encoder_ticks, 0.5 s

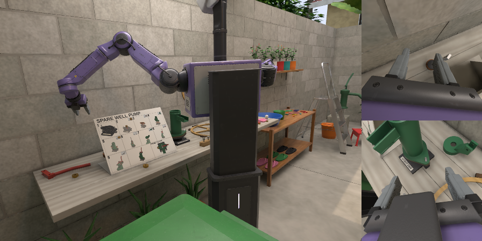R joints 102 38 56 103 -22 -32 -64, 483 -2 989, 0 77 -64, 100 0 0, 94. L joints 153 37 -81 92 98 -85 80, 281 713 1091, 70 -3 -72, -3 -100 2, 50. Torso joints 823. Base. Camera -929 364 1282, 96 -16 -23, -17 -98 -5
3213,2483,2689,3214,1798,1680,1322,94,3787,2468,1127,3089,3165,1083,2957,50,823,0,0,2048

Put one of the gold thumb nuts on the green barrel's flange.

3212,2484,2689,3214,1799,1680,1322,94,3778,2644,1030,3060,3238,1145,2849,50,823,0,0,2048
